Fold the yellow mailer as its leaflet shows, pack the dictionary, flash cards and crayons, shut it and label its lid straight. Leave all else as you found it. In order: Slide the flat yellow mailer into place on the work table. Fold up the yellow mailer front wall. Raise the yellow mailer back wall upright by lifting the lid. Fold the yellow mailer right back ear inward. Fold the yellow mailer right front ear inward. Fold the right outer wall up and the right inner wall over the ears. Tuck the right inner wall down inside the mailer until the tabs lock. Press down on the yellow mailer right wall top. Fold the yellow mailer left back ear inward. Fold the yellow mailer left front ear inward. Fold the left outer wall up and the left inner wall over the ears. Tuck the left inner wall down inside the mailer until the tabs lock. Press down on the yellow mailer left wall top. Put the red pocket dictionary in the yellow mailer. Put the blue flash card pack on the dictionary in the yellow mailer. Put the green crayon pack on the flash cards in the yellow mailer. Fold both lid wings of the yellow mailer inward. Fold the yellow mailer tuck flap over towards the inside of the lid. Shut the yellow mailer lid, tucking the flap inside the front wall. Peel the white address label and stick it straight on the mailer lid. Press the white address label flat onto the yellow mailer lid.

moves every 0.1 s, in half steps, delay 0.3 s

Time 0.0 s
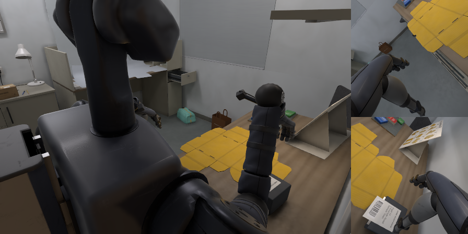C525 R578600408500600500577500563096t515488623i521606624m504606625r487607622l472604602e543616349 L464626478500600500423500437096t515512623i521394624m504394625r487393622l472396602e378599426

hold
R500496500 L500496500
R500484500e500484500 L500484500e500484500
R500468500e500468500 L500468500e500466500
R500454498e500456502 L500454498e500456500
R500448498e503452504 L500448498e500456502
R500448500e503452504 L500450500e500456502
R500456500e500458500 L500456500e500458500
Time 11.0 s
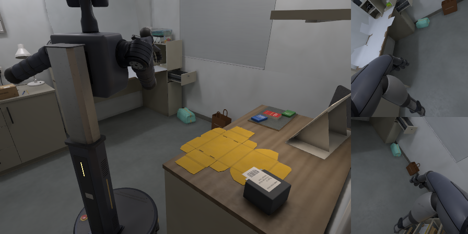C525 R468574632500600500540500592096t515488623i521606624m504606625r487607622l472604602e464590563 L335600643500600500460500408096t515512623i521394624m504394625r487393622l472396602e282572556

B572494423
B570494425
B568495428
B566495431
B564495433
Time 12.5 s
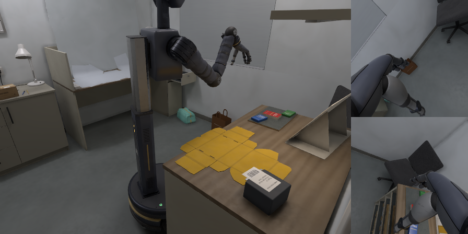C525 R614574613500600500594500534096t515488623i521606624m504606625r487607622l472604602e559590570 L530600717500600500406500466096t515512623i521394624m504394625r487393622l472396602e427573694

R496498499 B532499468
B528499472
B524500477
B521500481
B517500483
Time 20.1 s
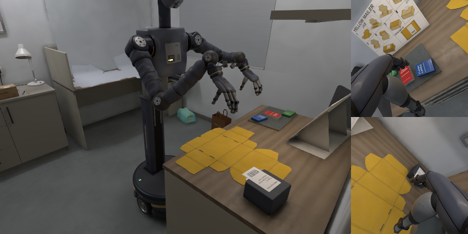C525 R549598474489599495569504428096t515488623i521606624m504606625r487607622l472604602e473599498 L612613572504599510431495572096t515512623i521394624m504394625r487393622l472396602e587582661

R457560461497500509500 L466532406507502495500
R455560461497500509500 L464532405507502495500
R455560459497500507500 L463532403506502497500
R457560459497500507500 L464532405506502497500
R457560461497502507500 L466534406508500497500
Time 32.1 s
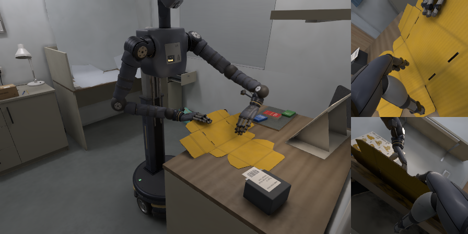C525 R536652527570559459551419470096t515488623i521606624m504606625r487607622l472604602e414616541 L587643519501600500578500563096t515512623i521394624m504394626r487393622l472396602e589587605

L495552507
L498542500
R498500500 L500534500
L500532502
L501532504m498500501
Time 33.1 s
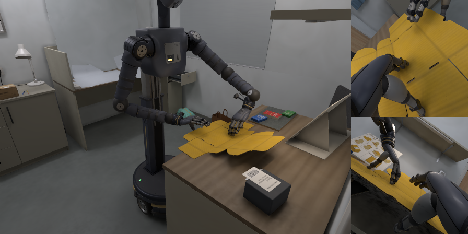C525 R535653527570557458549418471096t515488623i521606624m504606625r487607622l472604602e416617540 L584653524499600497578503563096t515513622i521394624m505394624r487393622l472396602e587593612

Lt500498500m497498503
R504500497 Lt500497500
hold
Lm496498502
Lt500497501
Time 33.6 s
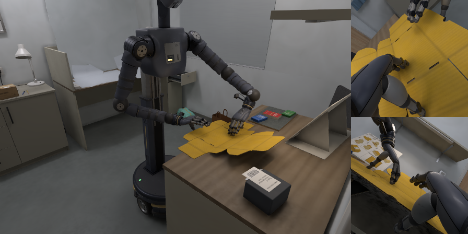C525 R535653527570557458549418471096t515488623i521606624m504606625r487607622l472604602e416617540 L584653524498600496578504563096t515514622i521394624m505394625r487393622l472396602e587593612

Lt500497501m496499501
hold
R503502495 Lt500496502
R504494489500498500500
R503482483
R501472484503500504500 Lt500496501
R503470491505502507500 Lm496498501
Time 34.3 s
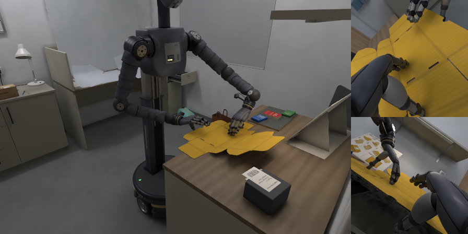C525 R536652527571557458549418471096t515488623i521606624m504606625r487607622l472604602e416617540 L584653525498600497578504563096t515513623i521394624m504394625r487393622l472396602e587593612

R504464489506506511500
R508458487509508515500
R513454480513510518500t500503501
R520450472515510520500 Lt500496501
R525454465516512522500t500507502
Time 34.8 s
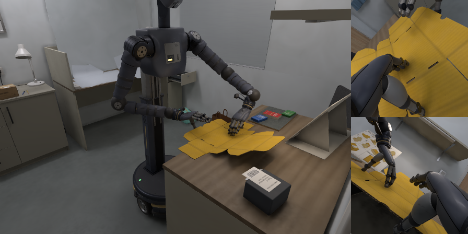C525 R535644525565564459554423466096t515484622i521606624m504606625r487607622l472604602e413616546 L584653524499600497578503563096t515512623i521394624m503393625r487393622l472396602e587593612

R526466461516512522500t500508503 Lt500496501
R530478459514508520500t500509503 Lm500500501
R535484458511502516500t499509503 Lt499496501
R537490457508500513500t499509503 Lt499495501m501500502
R539498455506500509500t499509502 Lm502500502
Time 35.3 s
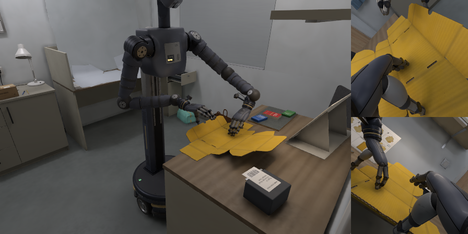C525 R541633516547581464563441450096t516485622i521606624m504606625r487607622l472604602e422619550 L584653524499600497577503563096t516511623i521394624m501393625r487393622l472396602e587592612

R539508453505500507500
R538516451505500505500t499508502 Lt498495501m503501502
R535526456503500506500e533500454
R532534460e525496445 Lt498494501m503502502
R525538465500500502500t499504501e517496459 Lm504502502
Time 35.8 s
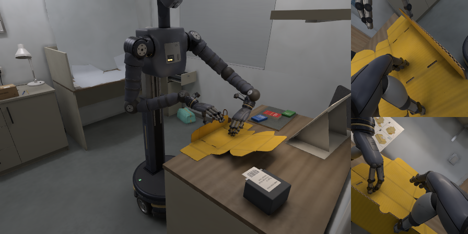C525 R550633506541586469567448447096t516489623i521606624m504606625r487607622l472604602e434621539 L585653524499600497577503564096t516511623i521394624m502392625r487393622l472396602e587592612

R519538470e511498482 Lt497495501
R513532480t499501500e507498495 Lt497496501m504503502
R510530484 Lt496497500
R508532485t499503500 Lm504504501
Rt499503500 Lm505504501
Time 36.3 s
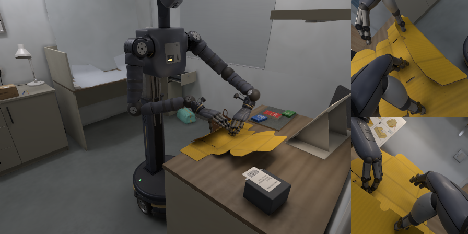C525 R555638501540587470568450446096t516490623i521606624m504606625r487607622l472604602e439620531 L585653524499600497577503564096t516511623i521394624m502392625r487393622l472396602e587593612

Lm505505501
Lt497496501
Lm506506502
Lt497495501
R502526486t500507502i500495501m500497500r500498500l500498501 Lt497495501
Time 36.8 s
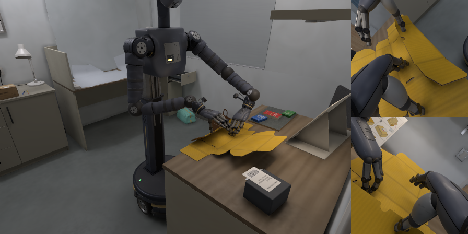C525 R555638501539588471569452446096t515490623i521606624m504606625r487607622l472604602e440620530 L584653524500600497576502564096t516512623i521394624m502392624r487393622l472396602e587593612

R493508493495496497500t500508502i500491501m500495500r500495500l500497502 Lm506506503
R480486503495490497500i500491501m500495500 Lm506506503
R462474529493492493500t499505501m500495500r500495500 Lt497496500
R442476554492496489500t498503500m500495500r500495500l500497502 Lt496496500m503507503
R423492560492498489500i500499500m500499500r500495500l500496502e406492556
R412508543492500491500t499507501i500495501m500499500r500493500l501493503e395480548 Lt494495501
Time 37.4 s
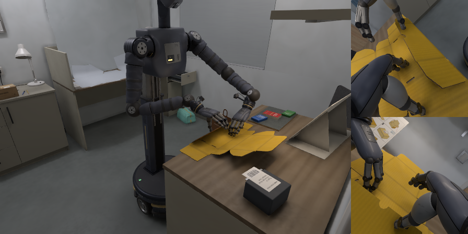C525 R551635503541587471571450450088t516496625i521596625m504601625r488602622l472602604e434620529 L585653524499600497577503564096t517512623i521394624m507392625r487393622l472396602e587593612

R413512500498496500500t499500500i499500500m500498500r500499500l500498501e400464495 Lt495495501m501508502
R418502459506490511500t500499500i500501500e413448427 Lt495495501
R427492427514484522500e429430368 L499524506m501508502
R437486415517482532500e449408340 L499514506m501508503
R458492406517488540500 L501510506
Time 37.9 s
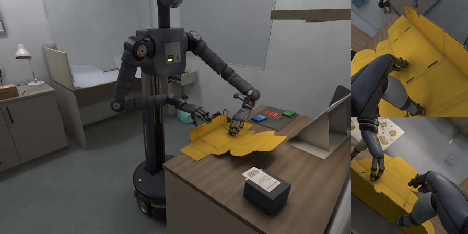C525 R526633507543586472573449454083t515498625i521595625m504597625r488596622l472597606e409613531 L584653524499600497577503564096t515512622i521394624m505393625r487393622l472396602e587593612

R479506400514498546500 Lm501508502
R506522402511510551500 Lt502502500
R529534406507518554500 Lt503505500
R540540414505522552500
R539542420502520546500 Lt502503500
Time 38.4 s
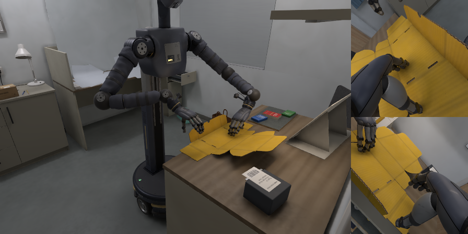C525 R518634484511598485586483453084t515497625i521596625m504597625r488597622l472597606e411596497 L584652524499600498577502563096t511507623i521394624m504394626r487393622l472396602e587592613

R525540445499514533500 Lm501506501
R512538474499508516500 Lm500505501
R501540492499502506500
R498540500
R495532507 L501512504m500504501
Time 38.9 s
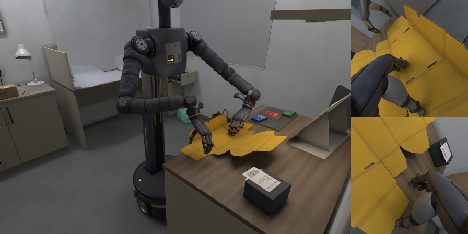C525 R524645467474596488579514440084t515497625i521596625m504597625r488597622l472597606e437600492 L584652524499600498578502563096t514512623i521394624m505395626r487393622l472396602e587592613

R490518514
R483508519 Lm500503501
R479506522
R485506517 Lm500503501
Lm500502501
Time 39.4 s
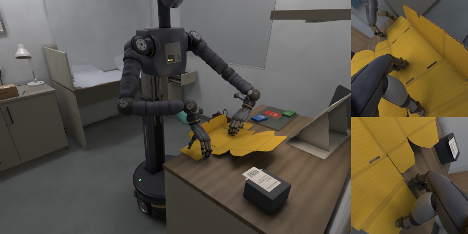C525 R521651470474596487579513440085t515497625i521598625m504597625r488597622l472597606e434601494 L584652524499600498578502563096t515512623i521394624m504395625r487393622l472396602e587592613

Ri501496501
Ri501495501
R498504500 Lm500501501
R500490500502496500500
R502476498505490495500i501494501
R498478498512476486500
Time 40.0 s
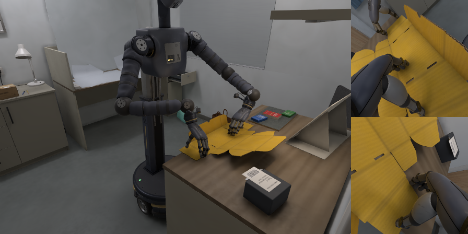C525 R520651471474596487579513440086t515497625i521599625m504597625r488597622l472597606e432602495 L584652524499600498578502563096t515513623i521394624m504395625r487393622l472396602e587592613

R492494499520458476500i499500500 Lm499501501
R488510504522452472500i499502500 Lm499501501
R490520502520456472500 L500510502t501500500m499500501
R494528501513472482500i500501500 L502492502
R500534498507490493500 L504466501
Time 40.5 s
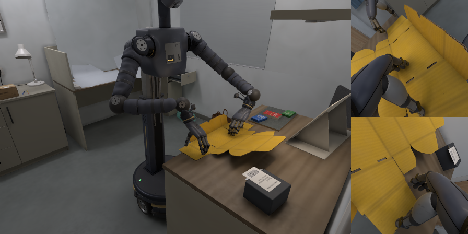C525 R519648472488599493592508461083t515497625i521594626m504597625r488597622l472597606e421595491 L584652524499600498578502563096t515512623i521394624m504395625r487393622l472396602e587592613

R502536500 L515436493504492497500
R498540502503500506500 L529420489504482497500m500499499e527466504
R494542503t500503500 L551428477504468497500e526466498
R492544501m500505502 L573448465506458497500e521468490
Rt501504501m500506502 L584460459506450497500
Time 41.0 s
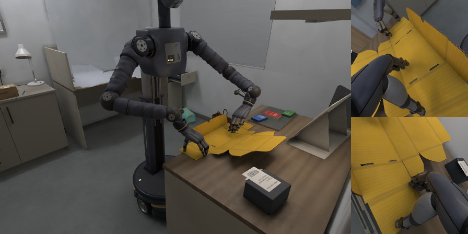C525 R520652472501600499597499477084t515495624i521596626m504593624r488597622l472597606e419593490 L586643524500600500575500566096t515512623i521394624m504394626r487393622l472396602e591588614

Rt501505501 L586462457506448497500
Rt501506501i501501500m500508502 L583466452508448497500
Rt501507501m500509502 L582470444510446496500
R492544501503500508500m500510502 L576480432512444498500
Rt501508501 L571488425514442498500
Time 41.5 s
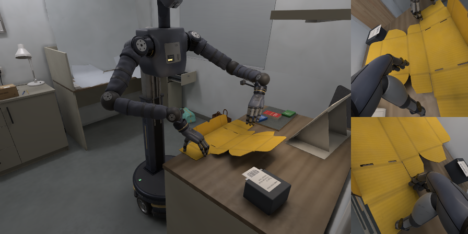C525 R520652472501600499597499477084t515494624i521595626m504592624r488597622l472597606e419593490 L605629517502600505542494591096t515512623i521394624m504394625r487393622l472396602e595580608

Rm500511502 L559494431512452498500
Rt501509502 L546496446510464496500
Rm499512503 L527500467506478497500
Rt501510502i501501499m499513502 L513504484
R494544503
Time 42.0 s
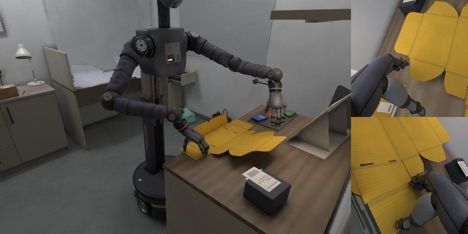C525 R520652472501600499597499477085t515495624i521596626m504593624r488597622l472597606e419593491 L623623502498599516495484599096t515512623i521394624m504394625r487393622l472396602e591569587

Rt501511502i499500500m499514502
Rm499515502
hold
Rt502511501m499516501 L505508491
L506510489
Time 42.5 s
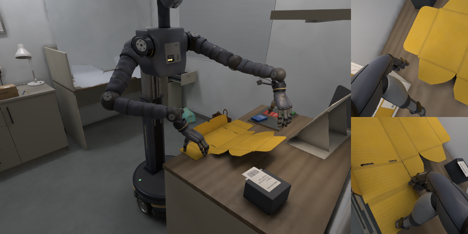C525 R520652472501600499597499477084t515496624i521597625m504593625r488597622l472597606e418593491 L625623500498599517488483598096t515512623i521394624m504394625r487393622l472396602e590568585

Rt502511501m500516501 L506512487
L506512489
Rm500516501
Rm499517501
Rt502512501
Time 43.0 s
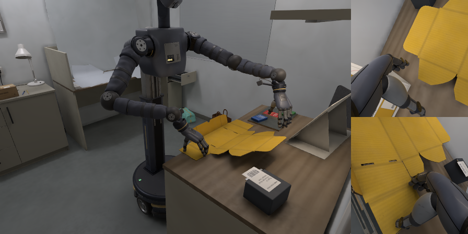C525 R519652472501600499597498477083t515497624i521596625m504594625r488597622l472597606e418593491 L625624499498599517489483598096t515512623i521394624m504394625r487393622l472396602e589568583

hold
Rm499517500 L503528493
Rm499517500 L501556496
Rm499517500 L500576498
Rm499517500 L498578502
Rm499518500 L493548507502504502500
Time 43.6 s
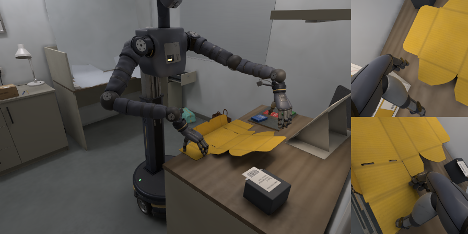C525 R519652472501600498597498477083t515497624i521596625m504595625r488597622l472597606e418593491 L624626499498599517488483598096t515512623i521394624m504393625r487393622l472396602e588570583

L489508516500510500500
L486468527500524500500e534504559
L482444539502540502500i502502501
L472434549502554502500
L459436558502562502500i504503501
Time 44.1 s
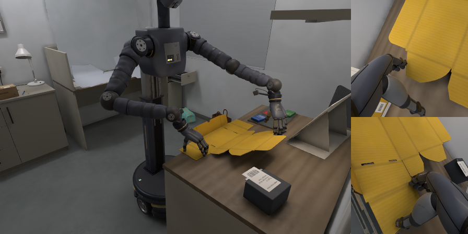C525 R519652472501600499597498477083t514497624i521596625m504595625r488597622l472597606e418593491 L622635503500599516493484598096t515512623i518392623m504394625r487393622l472396602e590575590

Rt505512502 L450454563501562508500i504503501
Rt507512502m498511500 L444478562499560518500i505502501
Rt506510502i500499501m500501500 L439506535499558529500i506499500
Rt504517501i500494501m501490500 L442518494498552537500i505500501
Rt504527501i500487502m501485501 L432522457504542536500i504500500
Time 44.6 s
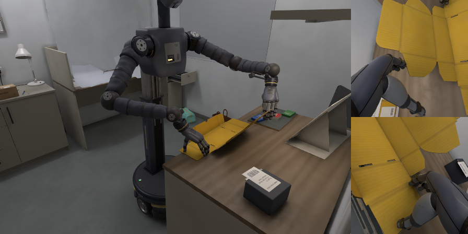C525 R520652472500600499598499478092t511497624i521596625m503612625r488597622l472597606e419593490 L611618521503599512545488589096t515512623i519396624m503394625r487393622l472396602e597574607

Rt505540498i500480501m501483501 L420514436510532523500
Rt504537498i500481501 L408508436510522511500i501499500
Rt504530498i500484501m500494500r500497500l501498501 L404508445e475508460
Rt503521499i500489501m500497500 L403516464i500498499
Rt503509499i500494500m500499499 L407522479i500498499
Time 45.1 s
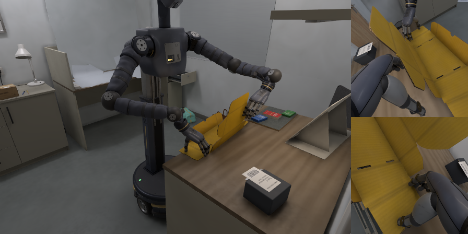C525 R520652472500600500597500477077t512504625i521593626m504599626r488597622l472597606e419593490 L593621514485597516573500568096t515512623i523397625m504394625r487393622l472396602e590575590

Rt503500500i500497500m500501500 L418534497498500498500
Rt502495501i500499500m500502500 L429544514495502497500i500495498
Rt502491501i500501500m500496500r500502500l500502499 L448550527495502497500i500493497
Rt502489501i500502500 L465552532496500499500
Rt502488500m500496499 L481550532498500498500i500493497
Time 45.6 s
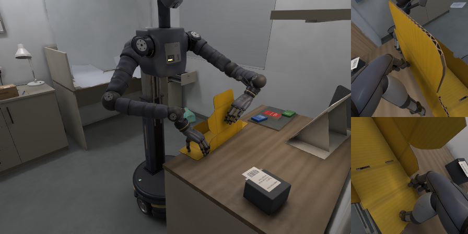C525 R521652472500600500597500477065t513515624i521591626m504599626r488594622l473595607e420593490 L569626509486598517575500567096t516512623i522399626m504394625r487393622l472396602e586584593

Rt502497499i500496499r500491500l500492503 L487546529497500496500
Rt502496499 L493532517i500495498
Rt502496500 L499518504
L502510498i501499499
Li501500500
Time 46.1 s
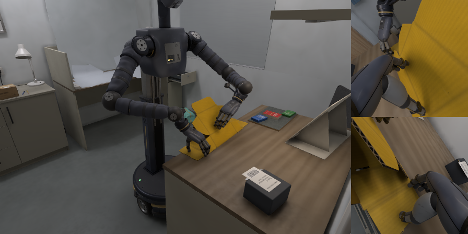C525 R521652472500600500597500477066t513513624i521590626m504597625r488591622l473592608e420593490 L561637518488599512575501567096t516512623i521392623m504394625r487393622l472396602e585592604

Rt502496501 Li501501500
Li501502501
Li500503501
Lt500504499i500497499m500498499r500499500
Lt497512494i500489493m500490494r500494497l500497498
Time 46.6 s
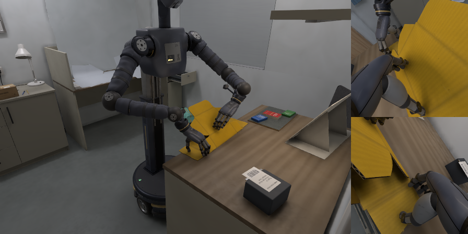C525 R521652472500600500597500477066t513513623i521591625m503597625r488587622l473587610e420593490 L561638518488599512574501567096t515513623i521391623m504394625r487393622l472396602e585592604

Lt501519488i500483488m501486491r500488492l500493495
Lt500519486i501484487m501479485r500479486l498485488
Lt502513489i501488489m500485489r500485489l498484485
Lt499506494i501493493m500491492
Lt497502497i501496495m500496496r500495495
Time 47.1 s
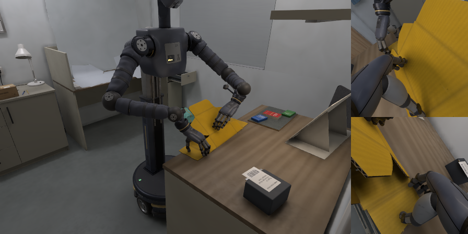C525 R521652472500600500597500477066t513512623i521590625m503596625r488587622l473587610e420593490 L561638519488599512574501567096t515527615i520379616m504383619r487385617l472392600e585592604

Lt498501499r500496496
Lt501501499m500499499l499497496
L514506502503494504500
Ri500497501 L539514514504484513500i501500500
L565524528506472521500i501501501l499497496
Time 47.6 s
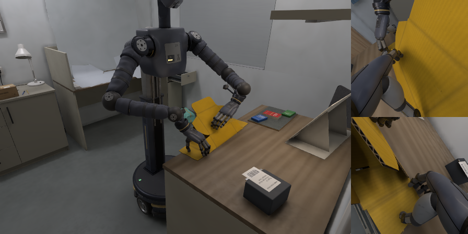C525 R521652472500600500597500477066t513513623i521590625m503597625r488587622l473587610e420593490 L561638519489599512575500567096t514536607i521369605m504369608r487370605l471380589e585592604

Rt502495501 L584530539507464527500i501501502e511504553
L592532543507458531500i500501502
L597534545507456531500l499497496
L589534544510456533500i500502502
L576528542510454537500i500502502l499497496
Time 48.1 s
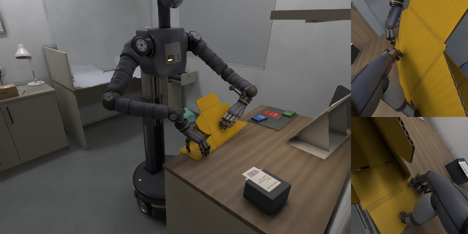C525 R521652472500600500597500477066t513513623i521590625m503597625r488587622l473587610e420593490 L577643527466593511553510584096t515537606i521368605m504370608r487369604l471379588e587593615

L553522538511450539500l499497496
L523516531511446539500i500501500
L499512529509446539500i500500499l499497496
L484508527509446539500l499497496e473520590
L464508528507444531500
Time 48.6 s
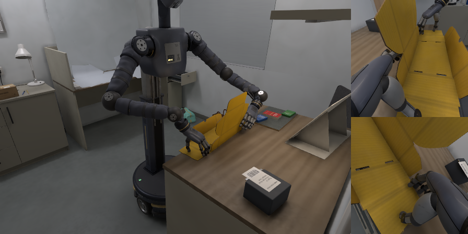C525 R521652472500600500597500477066t513513623i521590625m503596625r488587622l473587610e420593490 L592649538435575494506513599096t515537606i521371608m504370608r487369604l470378587e585597626

L440508528503446520500
L426508520502444510500
L430508504503440504500
L447506487502446500500i500501501
L467502475498462500500i500501502
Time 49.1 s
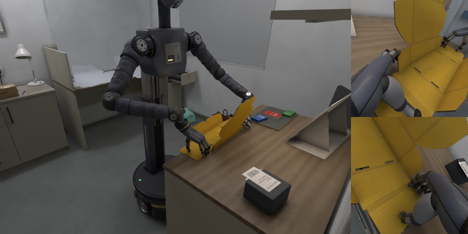C525 R521652472500600500597500477066t513513624i521590625m503596625r488587622l473587610e420593490 L581650545430559460454505589096t515537606i521370606m504370608r487369604l470377586e574600655

L483500468496476501500e488512498
Re495504505 L486500466498482500500e456538491
L486500464500482500500i500502501e427556486
L492504463502480502500t501499500
L503504455507482505500
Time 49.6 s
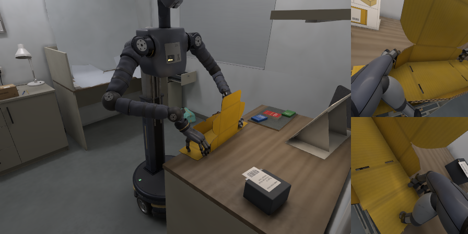C525 R521652472500600500597500477066t512512624i521590625m503596625r488587622l473587610e420593490 L573650540447558438427506568096t514537606i521370607m504370608r487369604l470377586e569601661

L507502448510492509500
L498502452507510507500
L490504463505524505500
L491508473503518504500t506499502i501500501
Lt507499502
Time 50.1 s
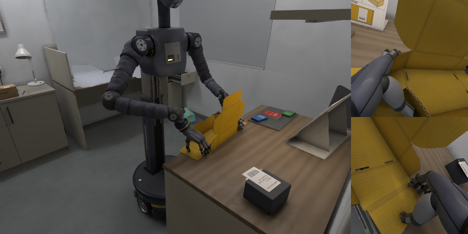C525 R521652472500600500597500477066t512512624i521590625m503596625r488587622l473587610e420592489 L573649532450557435421501561096t511537605i521371607m504370608r487369604l470377586e559610654

Lt508499502
Li500501500
R484544503 L496506487t507496505i500503502m500503504r500503503l501502503
R484540503 L494504489495500507500t504495506i500502501m500505505r500505505
R484534503 L492500491488502512500i499500500
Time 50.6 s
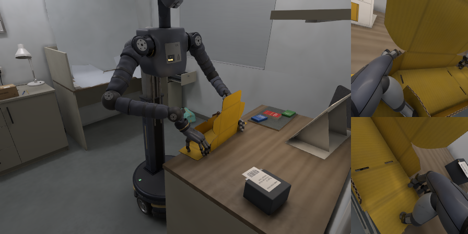C525 R521652472500600499597500477066t512512624i521590625m503596625r488587622l473587610e420593489 L572649530442557441428499570096t512537605i522370608m504370608r487369604l470377586e567606652

R486530502 L497502492486502514500t504495505m500504503r500504503e510494498
R486526502 L499502494487500516500t504495504i500502501m500502500r500505504l501502503e471522497
R486522502 L497500496487500516500t504496502i500504503m500501500r500504503
R488520504 L496496499483504517500t504495503i500504503m500502501r500504503l501503503
R490520504 L498494502477506522500t503495503l500501501
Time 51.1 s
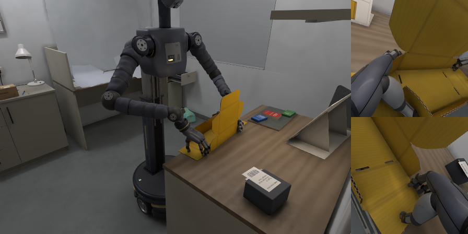C525 R521652472500600500597500477066t512513624i521591625m504597625r488587622l473587610e419592489 L571648530435545438430498572096t511534609i521372608m504375613r487375610l471380589e569605652

R490520504 L499494504478504524500
R489520506501502504500 L498494502481504519500i500501501r500501501
R485520509501504504500 L498496500486504513500i500502501l500501501
R484520511503506504500 L500498498t501498501
R486520511503506504500 L501500496498504502500m500501501
